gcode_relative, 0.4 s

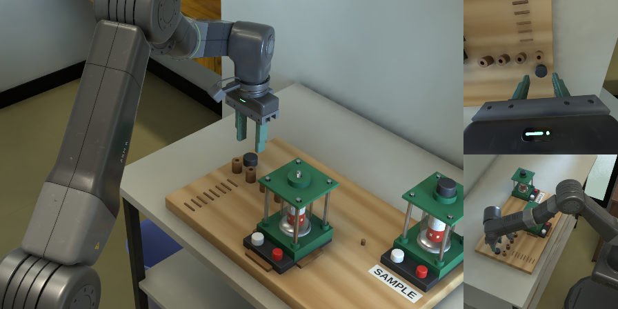R 645 220 90, -1 0 -100, 0 100 0, 46. Base. Camera -182 -663 946, 53 60 -59, 75 -66 0

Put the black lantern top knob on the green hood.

G91 G1 X0.3 Y0.9 Z-10.1 A-0.3 B-0.4 C0.0 S46.2
